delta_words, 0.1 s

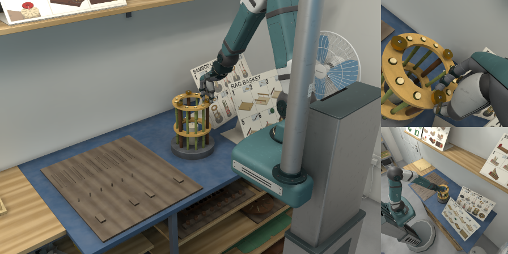R 58 668 1442, 0 100 0, -49 0 87, 8, tips 9 31 125, 23 63 126, 7 45 69. Base. Camera 1764, -1 48 88, 100 2 0

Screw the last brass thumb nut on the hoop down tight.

R right 0 tipaway 0 close 8t510511496i496489496m500500500 B500500500
